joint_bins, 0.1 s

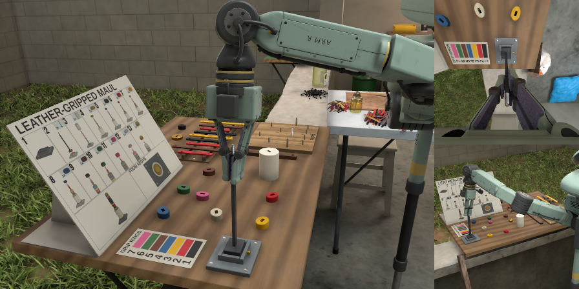R joints -73 116 84 70 77 101 110, 713 366 187, 6 18 -98, -94 33 0, 5. Torso joints 607. Base. Camera 735 983 492, 0 -92 -38, -100 1 -4

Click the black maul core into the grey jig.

128 128 128 128 128 128 128 0 128 128 128 128
